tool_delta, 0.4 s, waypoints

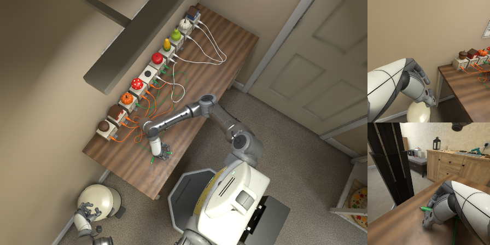R -4 1509 267, 54 84 -5, -9 0 -100, 1, tips 17 37 122, 19 62 123, 7 46 80, -11 44 71. L -344 1311 -26, 29 84 46, 84 0 -54, 5, tips 17 -36 122, 18 -66 124, 7 -47 80, -11 -44 72. Base. Camera 1513, 5 96 29, 100 -6 0

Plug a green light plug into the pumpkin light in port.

R499500503500500500499t502523490i504479487m500500495r500500497 L500500500500500500499t500500500i500501500m500500500r500500500
